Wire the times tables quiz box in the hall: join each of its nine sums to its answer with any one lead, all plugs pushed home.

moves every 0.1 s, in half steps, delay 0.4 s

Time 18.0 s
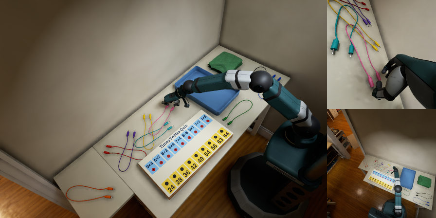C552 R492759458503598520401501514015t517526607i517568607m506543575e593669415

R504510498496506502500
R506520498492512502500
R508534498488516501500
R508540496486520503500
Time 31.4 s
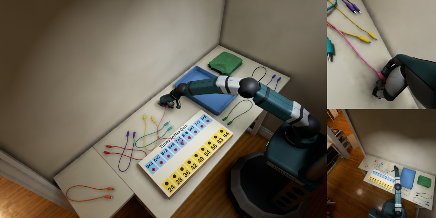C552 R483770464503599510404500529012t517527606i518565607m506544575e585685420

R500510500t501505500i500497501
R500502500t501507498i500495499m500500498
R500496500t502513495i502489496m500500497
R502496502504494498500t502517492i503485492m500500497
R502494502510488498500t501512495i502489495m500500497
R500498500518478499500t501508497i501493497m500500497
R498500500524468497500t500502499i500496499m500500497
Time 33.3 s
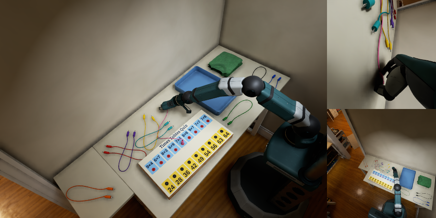C552 R482769465481577561405500470003t518534606i518560607m506544567e587678416

R502502502t503515492i503487493m500500497
R502490502t503516491i503485492m500500497
R502474502t503517490i502484491
R500464500i499484490m500501498
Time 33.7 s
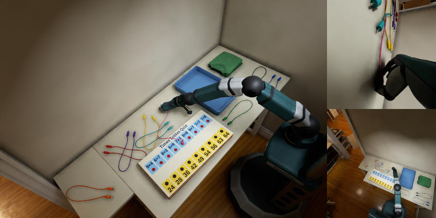C552 R482769465478574564406500467001t517535605i518559607m507544568e587678416

R500464500t503517490
R500474500
R500486502
hold
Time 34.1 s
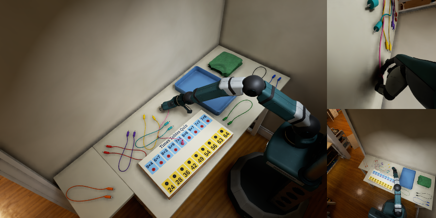C552 R482767465478574563405500467000t517536606i520559608m507544564e588676416

hold
R502500500500500500500
hold
R500500500
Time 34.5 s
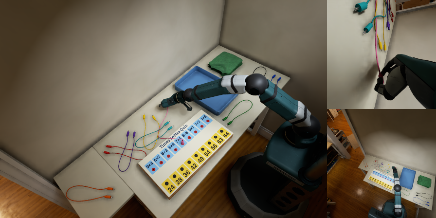C552 R482761465478574563405500467001t518536607i518559608m507545563e589674415

hold
hold
hold
hold
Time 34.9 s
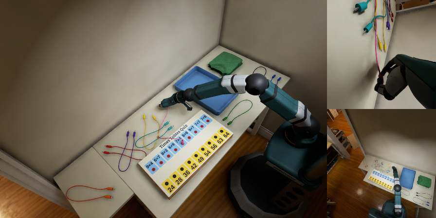C552 R482761465478574563405500467001t518536607i518559608m507545563e590674415

hold
hold
R500486496496504502500
R500470490490508506500
R503456474477516511500
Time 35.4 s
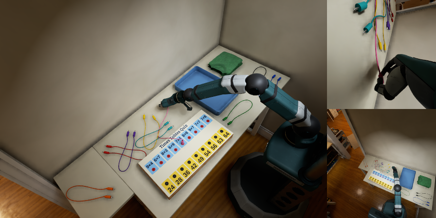C552 R482761465478574563405500467001t518536607i518559608m507545563e589674415

R506452458465524516500
R507452436459526518500t503518488
R508458418457522518500
R511464404459520516500
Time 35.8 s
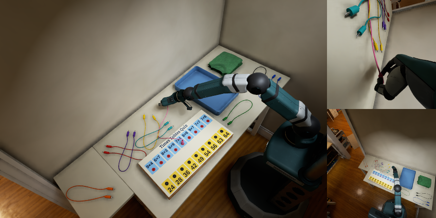C552 R482757464479577560404495472001t518536607i518559608m507545563e591672414

R513468397459516514500
R513472391459514514500
R513478389461512512500
R514480387461510510500
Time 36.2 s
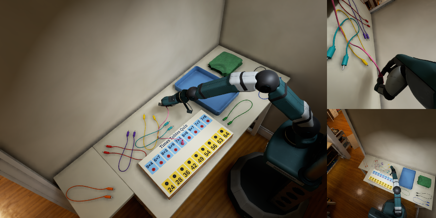C552 R484747448476589538403477494001t518536607i518559608m507545563e596663409

R512482384462510508500
R512484382462508508500
R512488382462508508500
R514488383460508506500
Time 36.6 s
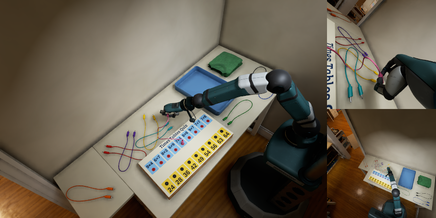C552 R486742423469594514406467512001t519535607i518559608m507545563e602656401

R514490383460508504500
R514494385458508504500
R511500388456510502500
R511506392452512500500
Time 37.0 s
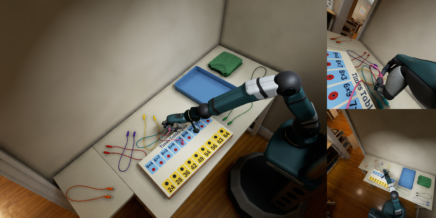C552 R489739398463592489410467528001t519535607i518559608m507545563e607651393

R513514403450514500500
R510524420450516498500
R509534440454518498500
R506536464466514498500
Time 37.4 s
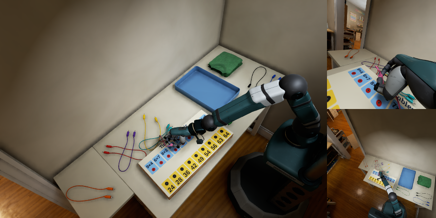C552 R491737373459583462413477544001t519535607i518559607m507545563e609650387

R503532480480508499500
R500518492t500517488i503486492m500501499
R500506498498500500500t499513492i502489495
R502500500t498509494i501493497
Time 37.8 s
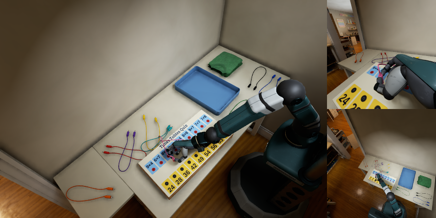C552 R493743357454566441419496559001t520535607i518559607m507545563e607652382

Rt499509494
hold
hold
hold
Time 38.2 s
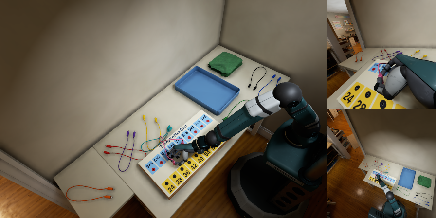C552 R493746355453563438421500561002t519535607i518559608m507545562e604654381

hold
hold
hold
hold
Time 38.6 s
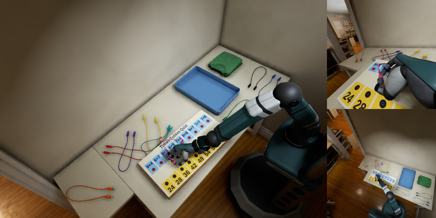C552 R493746355453563438421500561002t518535606i518559608m507546562e604654381

hold
R498502490500498502500
R499502474500496504500
R500504454502490506500
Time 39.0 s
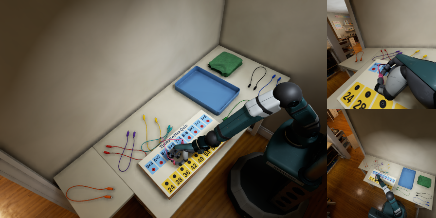C552 R493746355453563438421500561002t518535606i518559608m507546562e604654381

R499506440502488508500t501509496i502492496
R498512452502490506500
R499514470500494504500
R501514486
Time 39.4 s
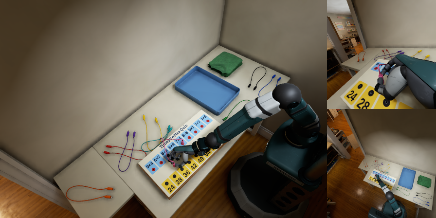C552 R492746351453562437419498559002t518535606i518559608m507546562e603654380

R502514494
R500508500
R500504500
R500504500
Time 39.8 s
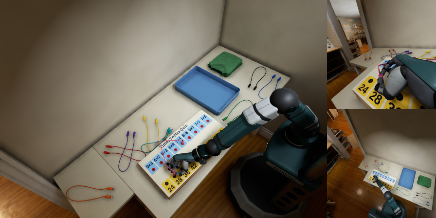C552 R492749342454561435416494554002t518536607i519559608m507546562e601657376

hold
hold
hold
hold
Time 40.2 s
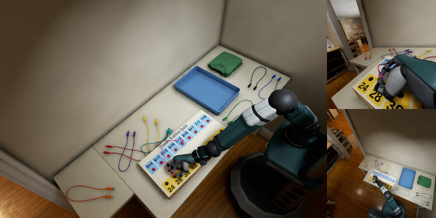C552 R492750342454561435416494554002t518536607i519559608m507546562e600658376

R500502500
R500506500
R500512500t501510495i501491495
R502516500t501511494i501489494
R502520500t501513492i502487493
R502522500t501515491i503486492
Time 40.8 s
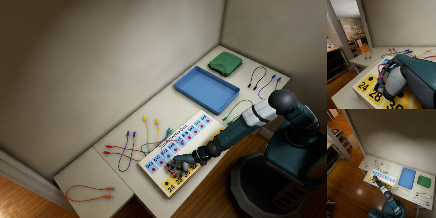C552 R492751342454561435416494554002t518536607i519559608m507546562e600658376

R502522500t501517490i502484491
R500522500t500518489i500483489
R502522500t500518489i504483489
hold
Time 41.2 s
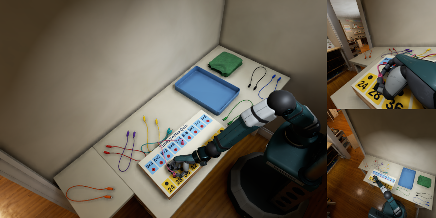C552 R493753342454560435416494554002t519536606i520559608m507546562e598659375

hold
R504514498
R504510498
hold
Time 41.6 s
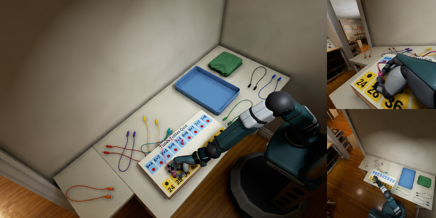C552 R492754342454560435416494554001t521536606i519559608m507546562e597660375

Rm500500501
R502504500t498512493i503488493m500499503
R502500500t497502498i501497498m500499506
R500498500t496495501i499504500m500498508
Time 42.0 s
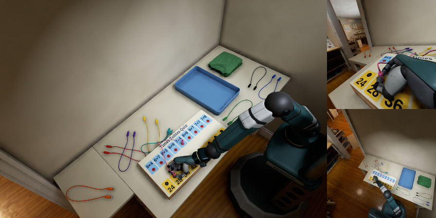C552 R492755342454560435416494554001t521536606i518559608m507546562e597660375

R498496500500500498500t497501499i498497499m500499509
R498492500500500492500t499509496i500490496m500500504
R498486498501502488500t502517491i503483491m500500498
Rt502518489i504483489m500500497
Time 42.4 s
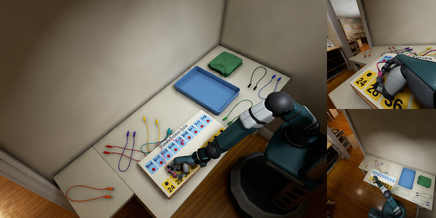C552 R493755342454561435416494554001t521536606i521559608m507545565e597660375

R498490500500500498500t503518489m500500497
Rm500500497
Rm500500497
Rt503519488m500500497
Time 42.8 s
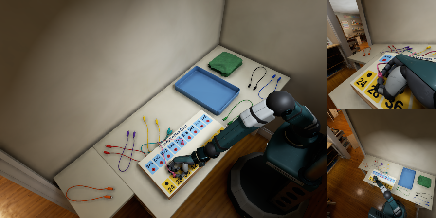C552 R492755342458563435416499554001t517535606i518559608m507544572e598659375

R500494500
Rm500500497
hold
hold
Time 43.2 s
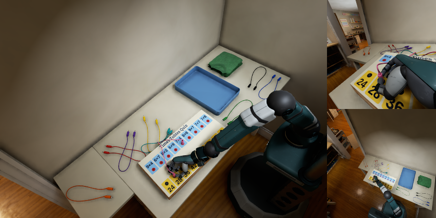C552 R492754342458564435416500554001t517535607i518559608m507544567e599659375

Rm500501499
hold
hold
hold
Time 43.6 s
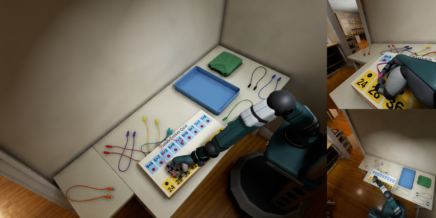C552 R492754342458564435416500554000t517536607i518559608m507544564e599659375

Rt503513492i503488492m500500502
Rt501503497i501497497m500500506
Rt501496500i499504499m500501508
Rt500494501i496506500m500498508
Rt501494502i498506501m500500505
Rt500497500m500499503
Ri500501500
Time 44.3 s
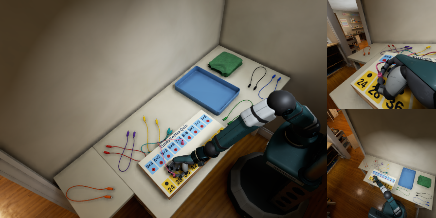C552 R492754342458564435416500554001t517535607i521558608m507544565e599659375

Rt500501499i500499500
R500498500
Rt500505500i500495500
R500496498496502502500i501495500
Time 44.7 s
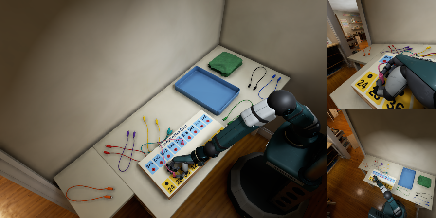C552 R492753342458564435416500554009t518530607i518564608m507544574e599659375

R498494498492504506500i501495500
Ri501495500
R500498498498502502500t500500498i500497498
Rt501508495i501490494m500500498
Rt502516491i503484490m500500497
